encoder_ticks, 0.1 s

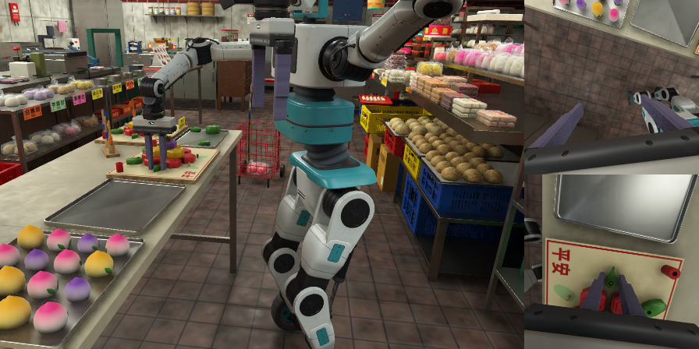R joints 89 27 -110 79 -87 70 -14, 525 -153 31, 0 0 -100, 91 -41 0, 31. L joints 9 117 8 113 122 -95 25, 326 407 323, 0 0 -100, 0 -100 0, 128. Torso joints 377. Base. Camera 582 1174 467, -29 -90 -34, -95 30 2
3062,2350,802,2946,1061,2849,1893,31,2150,3382,2144,3338,3435,972,2328,128,377,0,0,2048

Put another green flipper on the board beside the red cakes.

3071,2353,798,2951,1068,2852,1897,31,2151,3380,2141,3340,3433,974,2329,128,379,0,0,2048
